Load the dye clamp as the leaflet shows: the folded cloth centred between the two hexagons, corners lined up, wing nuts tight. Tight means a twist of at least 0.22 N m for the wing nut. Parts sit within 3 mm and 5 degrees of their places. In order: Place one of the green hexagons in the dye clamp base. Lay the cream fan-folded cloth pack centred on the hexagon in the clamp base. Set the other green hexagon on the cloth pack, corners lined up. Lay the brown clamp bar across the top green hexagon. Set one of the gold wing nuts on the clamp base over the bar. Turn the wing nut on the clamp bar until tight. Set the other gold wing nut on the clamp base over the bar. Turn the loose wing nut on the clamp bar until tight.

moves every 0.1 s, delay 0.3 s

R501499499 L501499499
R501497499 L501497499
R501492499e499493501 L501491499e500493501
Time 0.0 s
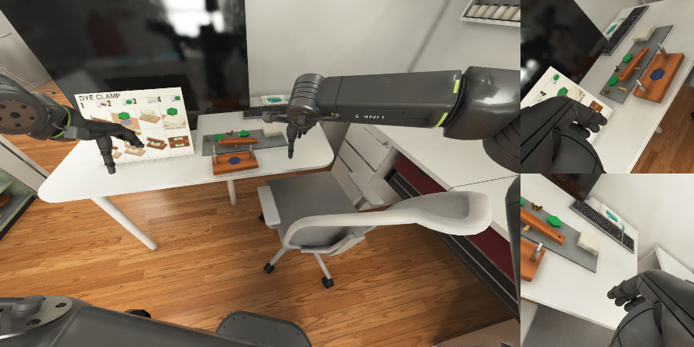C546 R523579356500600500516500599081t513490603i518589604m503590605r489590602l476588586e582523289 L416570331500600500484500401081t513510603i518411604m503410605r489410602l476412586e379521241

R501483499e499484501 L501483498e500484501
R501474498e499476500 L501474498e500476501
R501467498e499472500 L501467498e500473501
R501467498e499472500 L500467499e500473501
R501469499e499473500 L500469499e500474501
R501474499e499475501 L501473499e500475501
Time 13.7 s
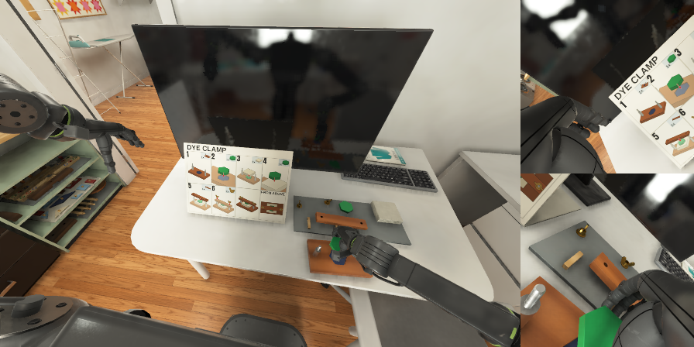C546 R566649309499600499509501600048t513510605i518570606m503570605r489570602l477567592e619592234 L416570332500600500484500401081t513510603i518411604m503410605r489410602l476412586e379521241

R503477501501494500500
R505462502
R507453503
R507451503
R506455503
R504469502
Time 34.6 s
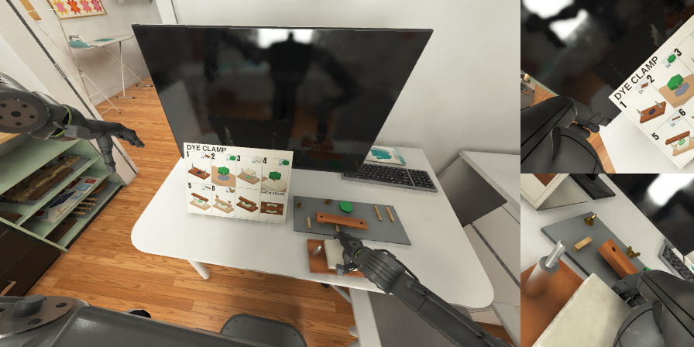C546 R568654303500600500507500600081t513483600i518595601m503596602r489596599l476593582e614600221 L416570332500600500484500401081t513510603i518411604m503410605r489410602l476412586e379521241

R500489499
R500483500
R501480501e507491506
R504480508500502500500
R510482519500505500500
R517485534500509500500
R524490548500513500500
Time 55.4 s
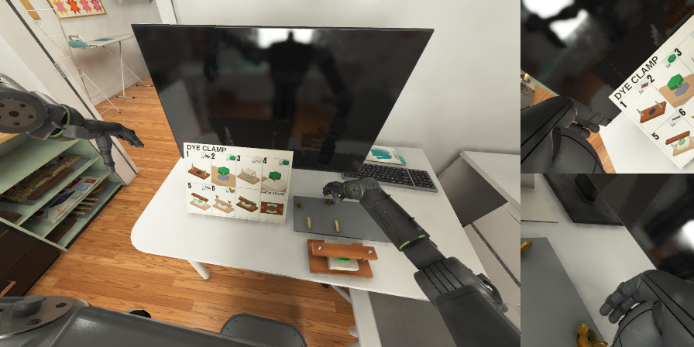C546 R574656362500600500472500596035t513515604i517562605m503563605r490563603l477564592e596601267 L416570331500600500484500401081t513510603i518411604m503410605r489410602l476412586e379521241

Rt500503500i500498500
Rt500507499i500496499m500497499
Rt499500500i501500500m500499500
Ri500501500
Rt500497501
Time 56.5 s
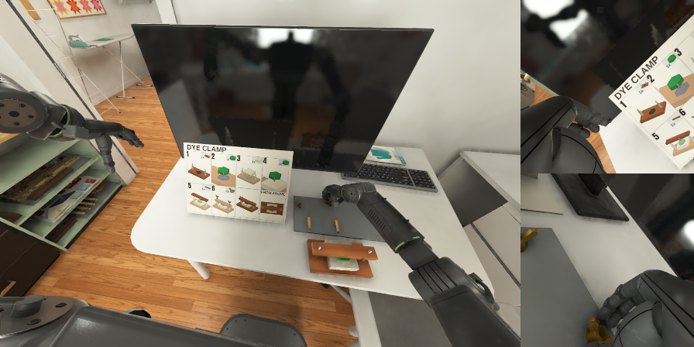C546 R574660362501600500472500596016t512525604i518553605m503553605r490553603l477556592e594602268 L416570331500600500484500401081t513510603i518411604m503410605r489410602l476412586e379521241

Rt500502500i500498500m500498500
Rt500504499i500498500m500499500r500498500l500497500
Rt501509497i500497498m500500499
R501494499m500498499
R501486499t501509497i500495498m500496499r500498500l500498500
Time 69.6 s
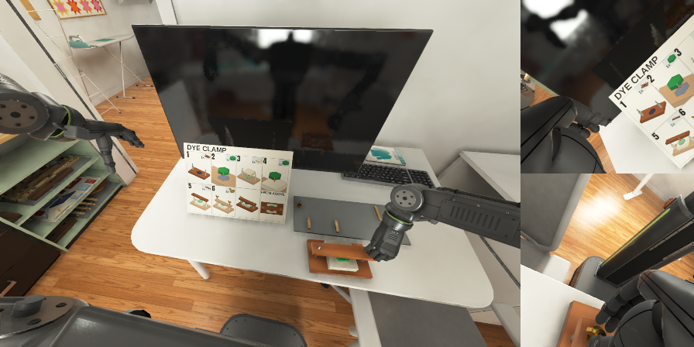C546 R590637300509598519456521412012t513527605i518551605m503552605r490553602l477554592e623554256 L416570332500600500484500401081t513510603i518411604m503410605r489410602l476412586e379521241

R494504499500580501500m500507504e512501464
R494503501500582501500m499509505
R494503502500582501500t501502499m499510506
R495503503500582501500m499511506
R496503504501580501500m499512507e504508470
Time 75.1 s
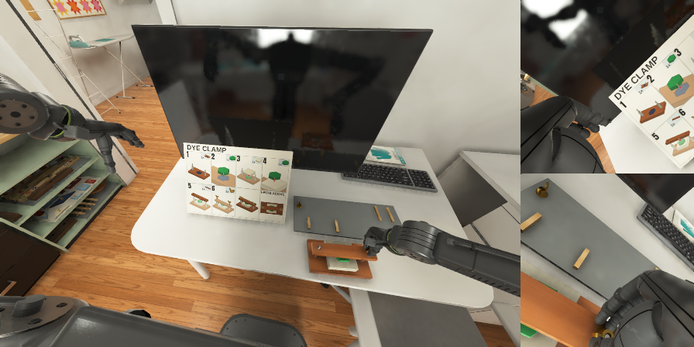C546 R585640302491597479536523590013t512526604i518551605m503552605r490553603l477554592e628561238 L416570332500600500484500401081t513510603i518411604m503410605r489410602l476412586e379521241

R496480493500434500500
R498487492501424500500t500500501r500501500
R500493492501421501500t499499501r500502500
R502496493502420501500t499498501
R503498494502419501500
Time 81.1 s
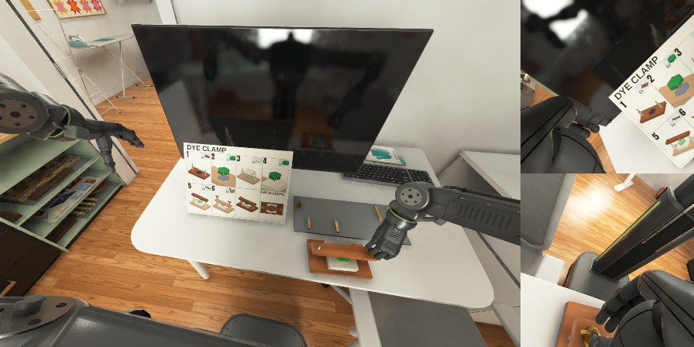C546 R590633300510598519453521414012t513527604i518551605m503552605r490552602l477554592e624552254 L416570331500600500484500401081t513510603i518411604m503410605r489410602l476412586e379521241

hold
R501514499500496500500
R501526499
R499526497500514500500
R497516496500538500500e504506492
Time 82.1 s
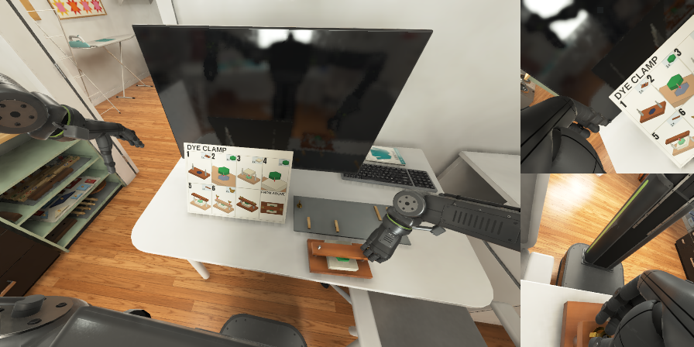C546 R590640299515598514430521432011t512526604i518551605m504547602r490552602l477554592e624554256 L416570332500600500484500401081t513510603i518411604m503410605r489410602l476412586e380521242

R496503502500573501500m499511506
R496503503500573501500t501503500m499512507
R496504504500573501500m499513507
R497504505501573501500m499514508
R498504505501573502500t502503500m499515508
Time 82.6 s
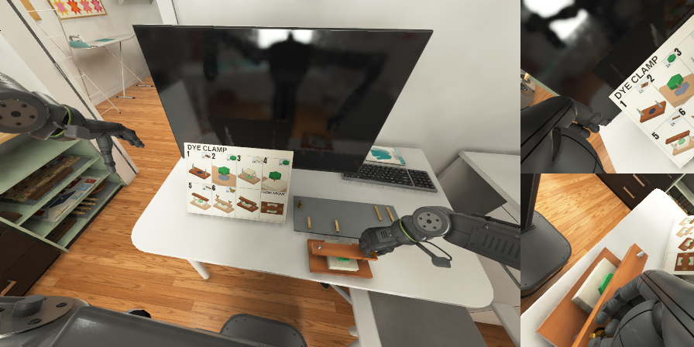C546 R587639299521598493407522530011t512526605i518551605m504547602r490552602l477554592e629555240 L416570332500600500484500401081t513510603i518411604m503410605r489410602l476412586e380521242

R499504506501573502500m499516508
R500505506501573502500t502504499m499517507
R501505506501573501500m499518507
R502505506502573501500m499519508
R504505505502574500500m499520508r500499499
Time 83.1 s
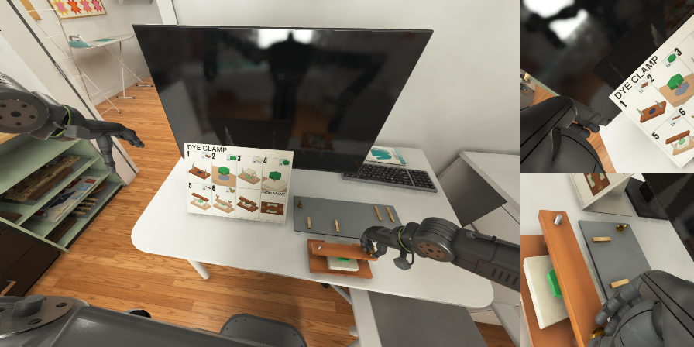C546 R586639301508598479466522591011t512526605i518551605m504547603r490553603l477554592e630557235 L416570332500600500484500401081t513510603i518411604m503410605r489410602l476412586e380521242

R504503504502567500500m499521508
R502495502501530500500t503504499m499522507
R499487499500487500500m499523507
R497483496500452500500t502503499
R497483493500432501500m500499499
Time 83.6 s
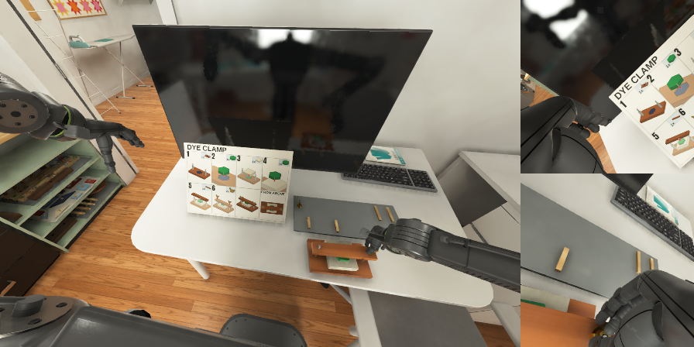C546 R586638303488598483557521580011t513527605i518551605m503549605r490553602l477554592e628561242 L416570332500600500484500401081t513510603i518411604m503410605r489410602l476412586e380521242

R497487491501424501500t499498500m501487496
R499492491501420501500t498497501m501485496e503491481
R501496493502419501500m500490497e501493493
R503497494502419501500m500495498e500494504
R505498495502420502500
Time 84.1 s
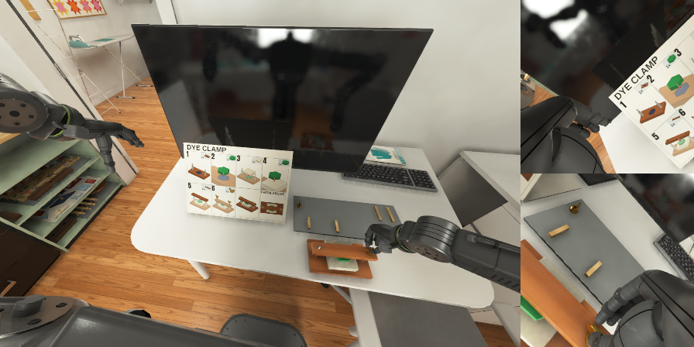C546 R585634300505597477479523595013t514528604i518551605m503557607r490552602l477554592e630557232 L416570332500600500484500401081t513510603i518411604m503410605r489410602l476412586e379521241

R505498495501419502500
R506498496500419503500
R506498497500419502500
R506498499500418502500e492497539
R506498500499418502500e489496543
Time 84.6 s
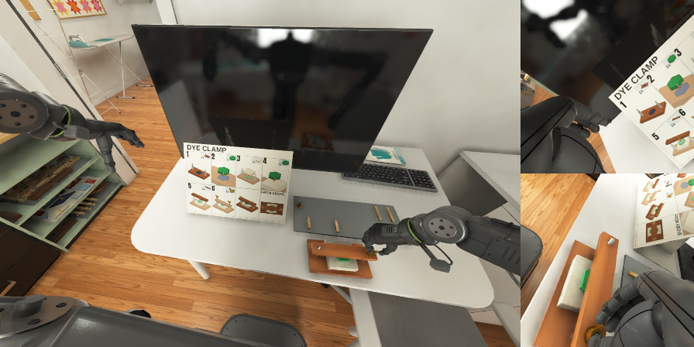C546 R587634298521597492409523534012t513527605i518551605m503552605r490552602l477554592e629556234 L416570332500600500484500401081t513510603i518411604m503410605r489410602l476412586e379521241

R506498502499418501500e487490545
R506498502499423500500e486487543
R504498502499444500500e489488531
R503498501499467500500e492492518
hold
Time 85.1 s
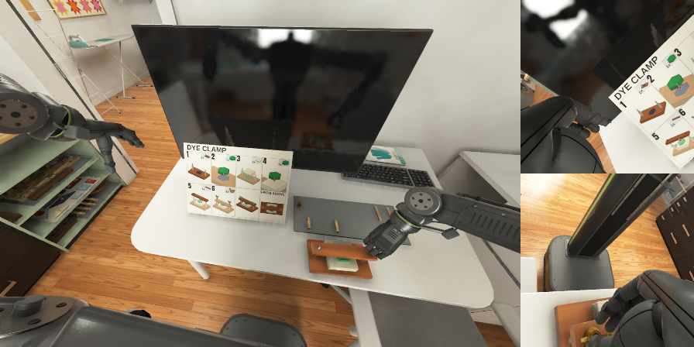C546 R590634299515598515429521433012t513527605i518551605m503552605r490552602l477554592e626555248 L416570332500600500484500401081t513510603i518411604m503410605r489410602l476412586e379521241

R501499499
hold
hold
R500514499500496499500
R500526499500497499500
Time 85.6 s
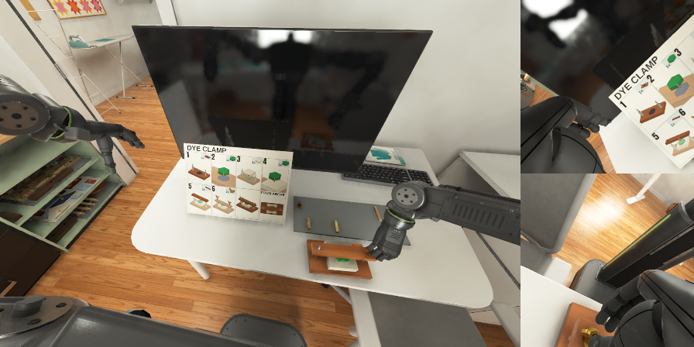C546 R590634300508598519460520411012t513527605i518551605m503552605r490552602l477554592e623553256 L416571331500600500484500401081t513510603i518411604m503410605r489410602l476412586e379521241

R499525498500516499500e498508505
R497515496500539500500
R495506496501558500500
R495503497501568500500
R494501498501571500500r500500501e512501467
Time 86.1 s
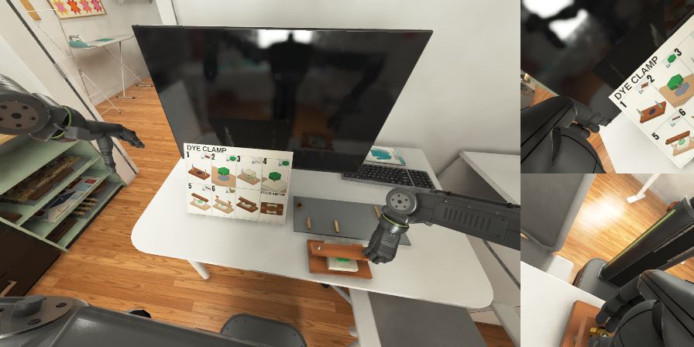C546 R590640299510598518455520413012t513527605i518551605m503551604r490552602l477554592e623555258 L416570332500600500484500401081t513510603i518411604m503410605r489410602l476412586e379521241

R494500499500572501500e511499466
R494500500500573501500e510501464
R494500501500573501500t501501499e508505465
R495500503501573501500t501502499r500498499e506504470
R495500504501573501500
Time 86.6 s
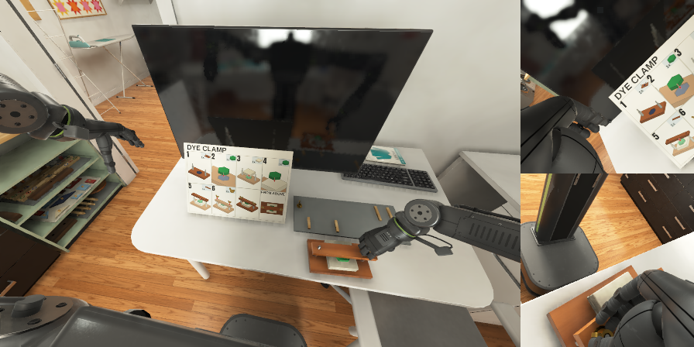C546 R588641299522598503404522483014t512526605i518551605m503552605r490554603l477554592e627555248 L416570332500600500484500401081t513510603i518411604m503410605r489410602l476412586e379521241

R496500504501573501500
R496500505501573502500r500498499
R498500506502573502500r500497499
R499499506502573501500t501502500
R500499506502573500500t501503500
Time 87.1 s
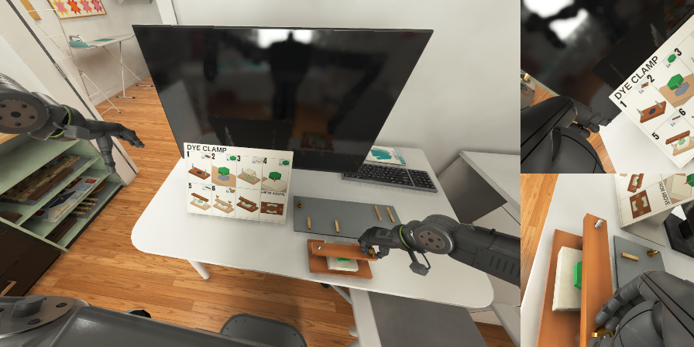C546 R586641300514597481441523577013t512526604i518551605m503552605r489553602l477554592e629557236 L416570332500600500484500401081t513510603i518411604m503410605r489410602l476412586e379521241

R501499506502573500500e497507519
R503499506502573500500e494506528
R503498505502566499500t502503499r500496499e494507528
R501490502502530499500m500499500e498500511
R498481499501487499500
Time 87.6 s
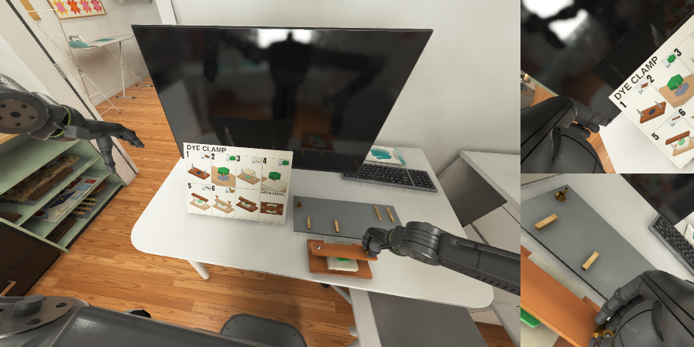C546 R585641302492597479533523592013t512526605i518551605m503552605r489553602l477554592e628559240 L416570332500600500484500401081t513510603i518411604m503410605r489410602l476412586e379521241

R496477495501452500500
R496481492500432500500r500499500
R498488491501424500500t499499500r500502501
R500493492501420501500
R502496493502420501500t499498501
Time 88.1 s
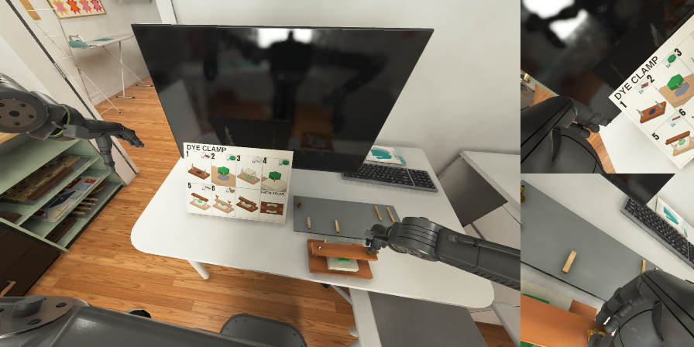C546 R585636302493597479531522592010t514529604i518551605m503552605r489550601l477554592e629558239 L416570331500600500484500401081t513510603i518411604m503410605r489410602l476412586e379521241

R503498494502420502500r500501500
R504498495502420502500e499495515
R505498495501419502500
R505498496501418502500
R506498497500418502500
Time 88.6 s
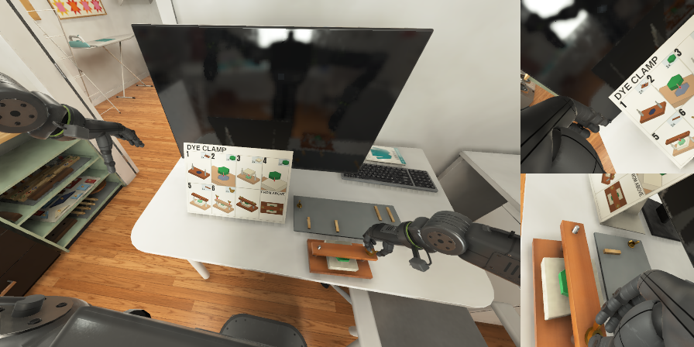C546 R586634299515597483433523570012t513527605i518551605m503552605r489552602l477554592e630556232 L416570332500600500484500401081t513510603i518411604m503410605r489410602l476412586e379521241

R506499499499418502500e491497542
R506498500499419501500e489494543
R506499501499419501500e487493543
R506498503499423500500e487491540
R505498502499443500500e489491529
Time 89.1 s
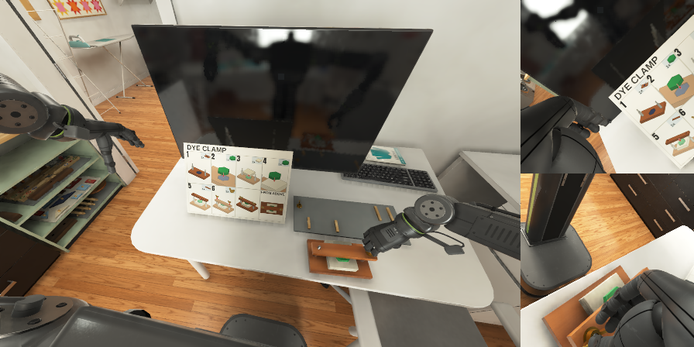C546 R589634298521598506407522470012t513527605i518551605m503552605r489552602l477554592e628556242 L416570332500600500484500401081t513510603i518411604m503410605r489410602l476412586e379521241

R503499501e492493519
hold
hold
hold
hold
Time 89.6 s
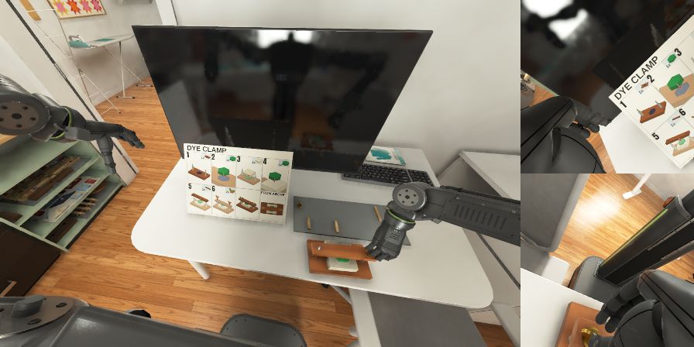C546 R590634300509598519458521412012t513527605i518551605m503552605r489552602l477554592e624553256 L416571331500600500484500401081t513510603i518411604m503410605r489410602l476412586e379521241

R500513499500497500500
R500525499500499500500
R498524498500520500500
R496515496500546500500e506506487
R495506496500566500500m500502501
R494504497500576500500m500504503
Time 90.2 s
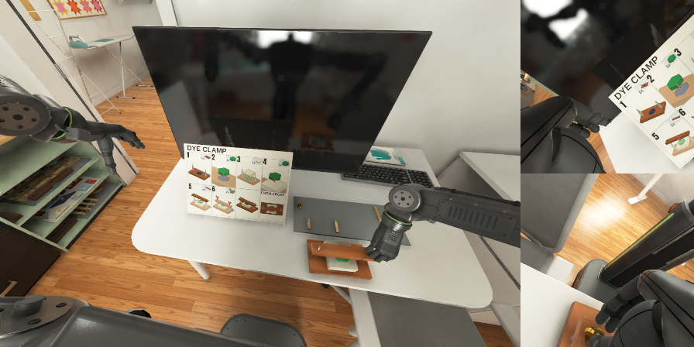C546 R591638300509598519461521411012t513527605i518551605m503552605r489552602l477554592e623554257 L416571331500600500484500401081t513510603i518411604m503410605r489410602l476412586e379521241

R494503499500580500500m500506504
R494503501500581501500m499508505
R494503502500582501500m499509505
R495503503501582501500t501502499m499510506
R495503504501581501500m499511506
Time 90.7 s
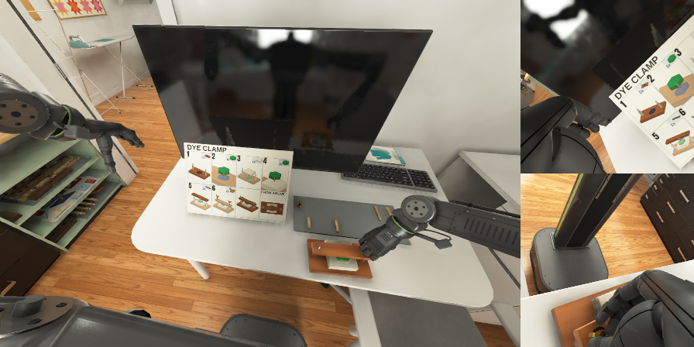C546 R588640299522598505405522476011t512526605i518551605m504547602r489552602l477554592e628556246 L416570332500600500484500401081t513510603i518411604m503410605r489410602l476412586e380521242

R496503505501579502500m499512507e503510476 Le500500500
R497504506501579502500m499513507
R499503506501580502500m499514507
R501504506502581501500t501503499m499515507
R502504506502582501500m499517508
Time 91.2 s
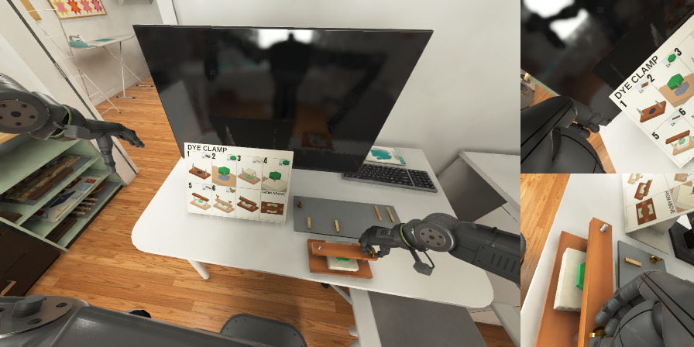C546 R586640300517597485429523567011t512526605i518551605m504547602r489553602l477554592e630557236 L416570332500600500484500401081t513510603i518411604m503410605r489410602l476412586e380521242

R503504506502582500500t502504499m499517508e495510527
R504503505502578500500m499518508e493510532
R502495503502541500500m499519508r501498499e496502518
R499487499501496500500m499520507e502497492
R497483497501456500500m499520506r501497499e506491473
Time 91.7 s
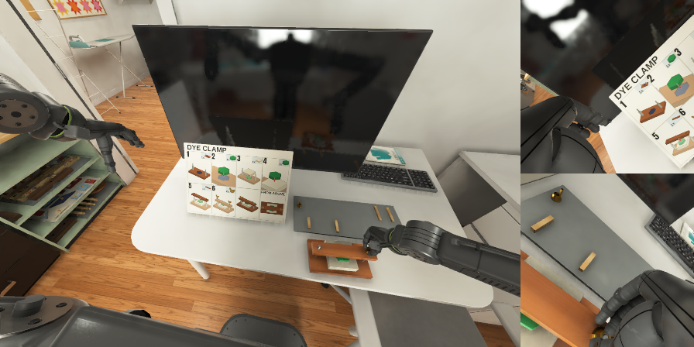C546 R586640302494597478527522594012t512526604i518551605m503548603r489554603l477554592e629561238 L416570332500600500484500401081t513510603i518411604m503410605r489410602l476412586e379521242

R497483494500434500500t500501500m500504500e506488468
R498486491501424500500t499498501m501490497r499500500
R499492491501420501500m501487495
R500495492501419501500m501490496
R502497494502419501500
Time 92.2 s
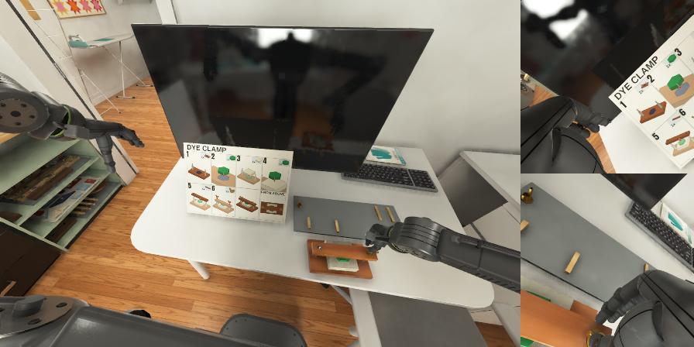C546 R585635302494597479526522594017t514529604i518551605m502566610r490551602l477554592e629559236 L416570332500600500484500401081t513510603i518411604m503410605r489410602l476412586e379521241

R504498495502420502500m500498499
R505498495501419502500
R505498495501419502500
R505498496500418502500e494501535
R506498498499418502500e492496541
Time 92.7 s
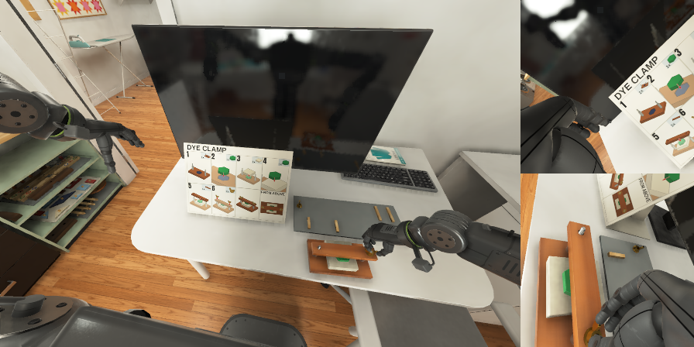C546 R587634299519597486421523557013t513527605i518551605m504552605r489552602l477554592e630557233 L416570332500600500484500401081t513510603i518411604m503410605r489410602l476412586e379521241

R507498500499418502500
R506499502499418501500e488491544
R506499502499421501500e486484544
R505498502499441500500e488483535
Re493488521
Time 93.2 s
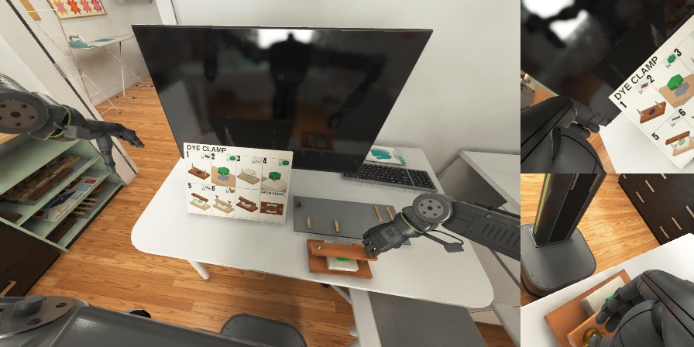C546 R589634299519598510414522454013t513527605i518551605m503552605r489552602l477554592e627557247 L416570332500600500484500401081t513510603i518411604m503410605r489410602l476412586e379521241

R502498499499485499500
R501499499
hold
hold
R500514499500494500500
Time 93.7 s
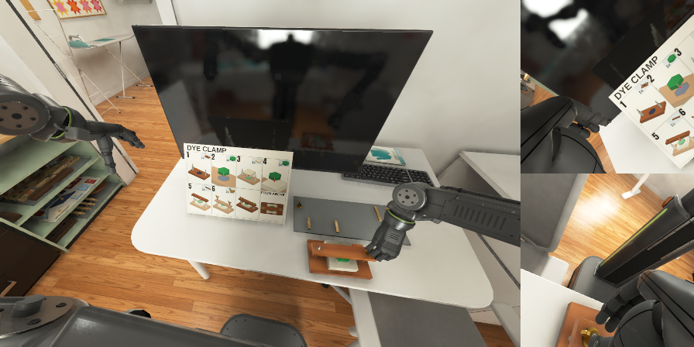C546 R590634300509598519456521413013t513527605i518551605m503552605r489552602l477554592e624553255 L416571331500600500484500401081t513510603i518411604m503410605r489410602l476412586e379521241

R500526499500493501500
R499525497500514501500
R497515496500541500500e505505489
R495506495500563500500e510502476
R494502496501573500500e512500469
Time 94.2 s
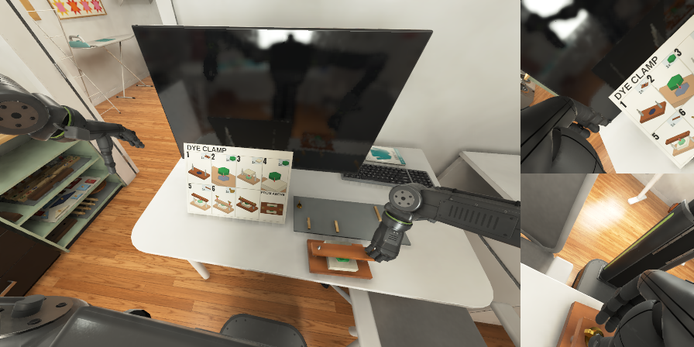C546 R590637300509598519461521410013t513527605i518551605m503552605r489552602l477554592e623554257 L416570332500600500484500401081t513510603i518411604m503410605r489410602l476412586e379521241

R493500498500577500500
R493500499500578501500
R493500501500579501500r501499500
R494500502501579501500
R494499503501578501500t501502500
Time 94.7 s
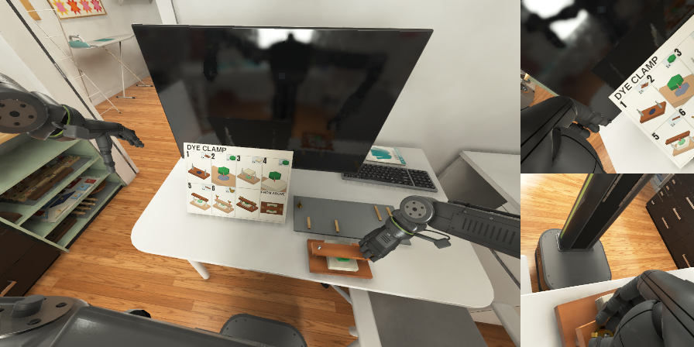C546 R589641298521598506407522470014t512526605i518551605m503552605r489553602l477554592e627555247 L416570332500600500484500401081t513510603i518411604m503410605r489410602l476412586e379521241

R495499504502577501500m500499501e504507473 Le500500501
R496499505502577502500t501502499r500498500
R497499506502575502500
R498499505503557502500
R499499503503535501500r500497499
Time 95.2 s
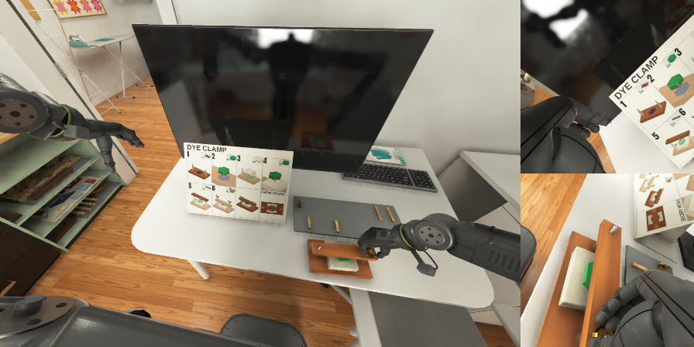C546 R587641299518597486423523559014t512526605i518551605m503553605r490554602l477554592e629556237 L416570332500600500484500401081t513510603i518411604m503410605r489410602l476412586e379521241

Rt502503499
hold
hold
Rt502504500
Rt502505500r499497499
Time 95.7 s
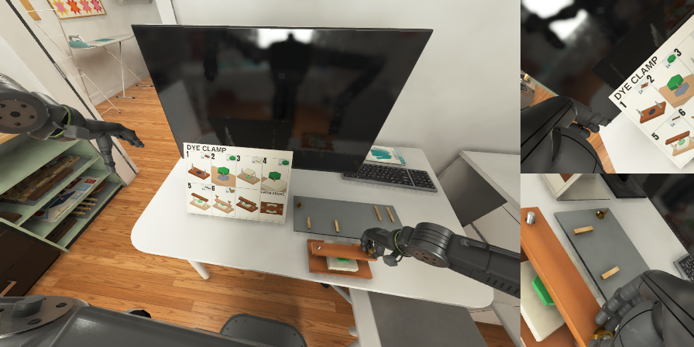C546 R585641301504598480479521596014t512525604i518551605m503552606r490553603l477554592e629559234 L416570332500600500484500401081t513510603i518411604m503410605r489410602l476412586e379521241

Rt502502500i500497500m500498500r500498499l500497499
R499501499500504500500t501508498i500496499m500497499l500493499
R500502500500510500500t503523491i499489496m500493497r501496499
R500503501500518500500t505535482i499483492m500489495r500495498l500496500
R500503502500526500500t506536479i499484492m501488494
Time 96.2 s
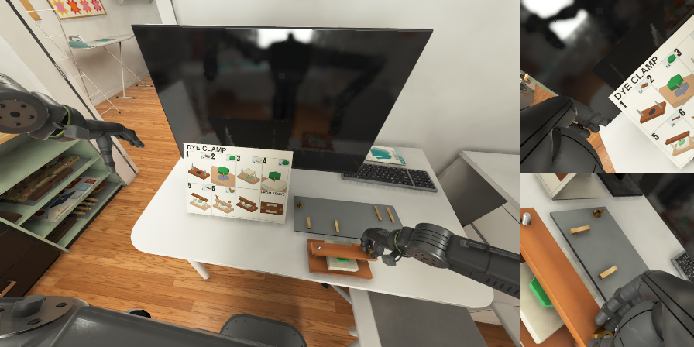C546 R585641301504598480481520596013t512525605i518550606m503552606r489553602l477552592e629559234 L416570332500600500484500401081t513510603i518411604m503410605r489410602l476412586e379521241

R500504503500534500500t505533481i500490495m501486494r500496499l500499500
R501504503499540500500m501485494
R501504504499544500500t506532482i500492496m501486494
R503504503500546500500t506530484i502493497m502488496e495508521
R503504503500545501500t506528486i500496498m502489497e494506523
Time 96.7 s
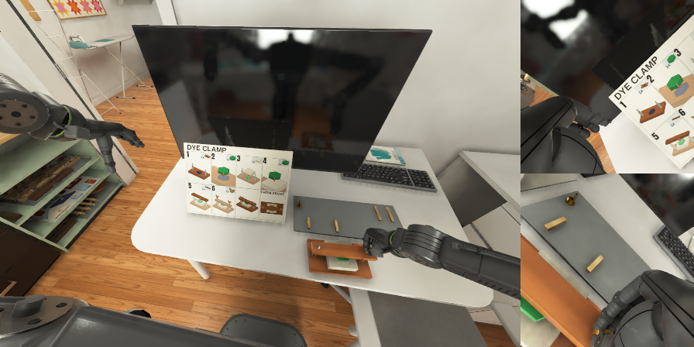C546 R585641302498598480510520597003t511530604i516540602m503552605r489550601l477547591e629560236 L416570332500600500484500401081t513510603i518411604m503410605r489410602l476412586e379521242

R503504502500542500500t506526488i498500500m501490497
R503504502500535500500t507524490i499503501m500491497r500495499
R503505501500528500500t508523491i500504502r500495498
R502505500500519501500t509522491i500501500r500495498
Rt511523491r500495498
